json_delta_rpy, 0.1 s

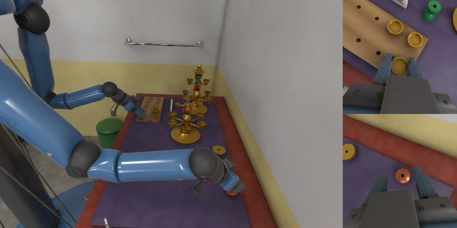R 723 -340 84, 63 24 -74, 35 -93 0, 58. L 473 187 46, 66 10 -74, 16 -99 0, 35. Base. Camera 430 -691 596, 19 82 -54, 98 -21 2

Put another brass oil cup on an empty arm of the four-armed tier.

{"left": {"position": {"x": 0.7, "y": -1.9, "z": 12.0}, "grip": 0.26}}
